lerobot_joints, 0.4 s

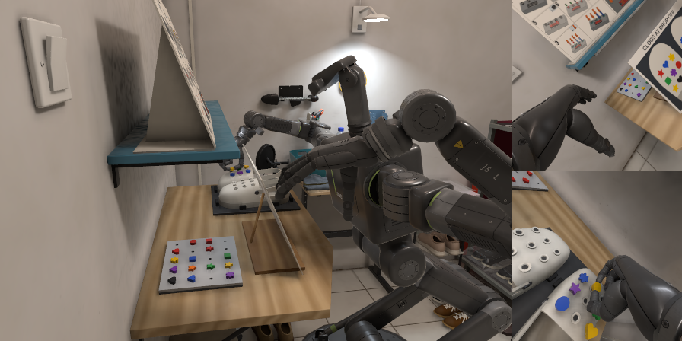R joints 109 107 -78 120 95 -67 3, 394 -455 95, 1 0 -100, 98 20 1, 8, tips 18 29 106, 18 60 108, 7 44 68, -10 42 60, -22 40 54. L joints 96 104 -34 120 122 -76 -2, 353 362 279, 24 -14 -96, -83 48 -28, 96, tips 15 12 123, 21 -106 124, 4 -106 125, -13 -107 122, -28 -104 102. Torso joints 132. Base. Camera 569 913 514, -19 -94 -29, -98 20 -1
{"right_j1.pos": 108.6, "right_j2.pos": 106.9, "right_j3.pos": -78.4, "right_j4.pos": 120.1, "right_j5.pos": 95.2, "right_j6.pos": -66.6, "right_j7.pos": 2.5, "right_grip.pos": 8, "right_thumb_x.pos": 17.9, "right_thumb_y.pos": 29.1, "right_thumb_z.pos": 106.1, "right_index_x.pos": 18.1, "right_index_y.pos": 59.8, "right_index_z.pos": 107.7, "right_middle_x.pos": 6.7, "right_middle_y.pos": 43.5, "right_middle_z.pos": 67.8, "right_ring_x.pos": -10.3, "right_ring_y.pos": 41.6, "right_ring_z.pos": 60.2, "right_little_x.pos": -21.5, "right_little_y.pos": 40.1, "right_little_z.pos": 54.2, "left_j1.pos": 96.2, "left_j2.pos": 103.7, "left_j3.pos": -34.3, "left_j4.pos": 119.7, "left_j5.pos": 122.1, "left_j6.pos": -75.9, "left_j7.pos": -1.7, "left_grip.pos": 100, "left_thumb_x.pos": 15.0, "left_thumb_y.pos": 12.0, "left_thumb_z.pos": 123.1, "left_index_x.pos": 21.1, "left_index_y.pos": -105.7, "left_index_z.pos": 124.2, "left_middle_x.pos": 4.0, "left_middle_y.pos": -106.2, "left_middle_z.pos": 125.3, "left_ring_x.pos": -12.6, "left_ring_y.pos": -106.9, "left_ring_z.pos": 121.5, "left_little_x.pos": -28.2, "left_little_y.pos": -104.4, "left_little_z.pos": 102.2, "t1.pos": 131.5, "forward.pos": 0.0, "left.pos": 0.0, "turn_left.pos": 0.0}

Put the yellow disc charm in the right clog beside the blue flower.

{"right_j1.pos": 107.8, "right_j2.pos": 107.5, "right_j3.pos": -79.7, "right_j4.pos": 120.6, "right_j5.pos": 94.6, "right_j6.pos": -64.6, "right_j7.pos": 2.3, "right_grip.pos": 5, "right_thumb_x.pos": 17.8, "right_thumb_y.pos": 29.8, "right_thumb_z.pos": 105.5, "right_index_x.pos": 19.0, "right_index_y.pos": 57.0, "right_index_z.pos": 106.1, "right_middle_x.pos": 6.7, "right_middle_y.pos": 43.5, "right_middle_z.pos": 67.9, "right_ring_x.pos": -10.4, "right_ring_y.pos": 41.6, "right_ring_z.pos": 60.4, "right_little_x.pos": -21.1, "right_little_y.pos": 40.1, "right_little_z.pos": 54.2, "left_j1.pos": 96.2, "left_j2.pos": 103.7, "left_j3.pos": -34.2, "left_j4.pos": 119.7, "left_j5.pos": 122.1, "left_j6.pos": -75.9, "left_j7.pos": -1.7, "left_grip.pos": 100, "left_thumb_x.pos": 15.0, "left_thumb_y.pos": 12.0, "left_thumb_z.pos": 123.1, "left_index_x.pos": 21.1, "left_index_y.pos": -105.7, "left_index_z.pos": 124.2, "left_middle_x.pos": 4.0, "left_middle_y.pos": -106.2, "left_middle_z.pos": 125.3, "left_ring_x.pos": -12.6, "left_ring_y.pos": -106.9, "left_ring_z.pos": 121.5, "left_little_x.pos": -28.2, "left_little_y.pos": -104.4, "left_little_z.pos": 102.2, "t1.pos": 131.6, "forward.pos": 0.0, "left.pos": 0.0, "turn_left.pos": 0.0}
